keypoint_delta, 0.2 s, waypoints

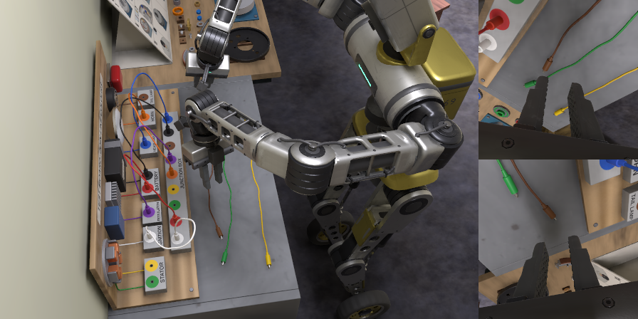R -115 1038 1029, -21 94 27, -98 -19 -10, 23. L -77 1039 701, 6 95 -29, 81 12 57, 23. Base. Camera 1174, -1 81 59, 100 1 0

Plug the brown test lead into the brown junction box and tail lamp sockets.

R500529489498491527499495517 L490530488518489476514492481
